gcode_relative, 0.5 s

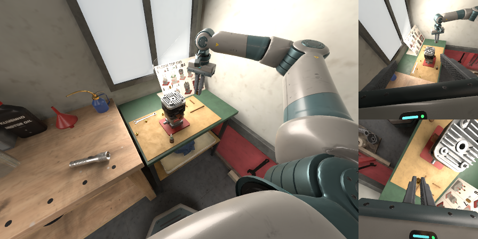R 616 -374 246, 0 0 -100, 84 55 1, 12. L 488 202 650, 47 -71 -53, -84 -55 -1, 128. Base. Head -24 47. Camera 128 -33 643, 62 -28 -73, -41 -91 0

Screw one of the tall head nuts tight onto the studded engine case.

T1 G91 G1 X35.4 Y105.4 Z36.9 A0.0 B0.2 C25.6 S6.2
T2 G91 G1 X0.0 Y0.9 Z-0.1
